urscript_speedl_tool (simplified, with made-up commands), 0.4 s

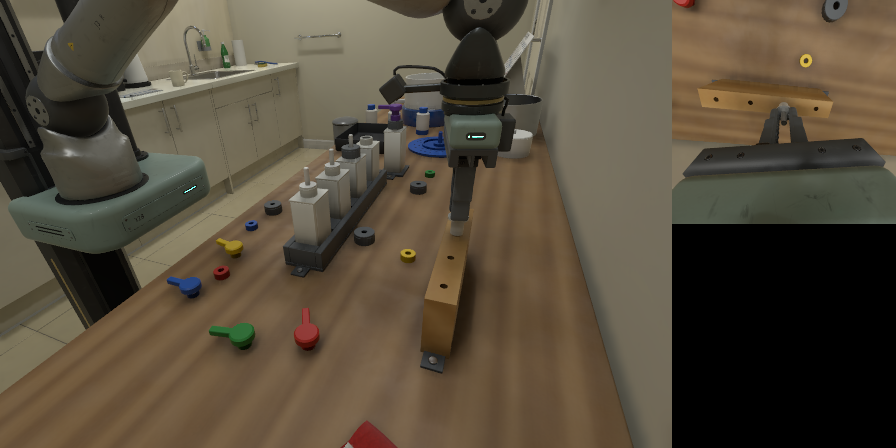R 144 209 399, 0 100 0, 21 0 98, 13. Base. Camera 330, -3 49 87, 100 7 0

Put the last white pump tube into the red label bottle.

speedl(in_tool([0.000, 0.000, 0.000, 0.00, 0.00, 0.00]), a=5)
rq_move(254)
set_base([0.000, 0.000, 0.000])
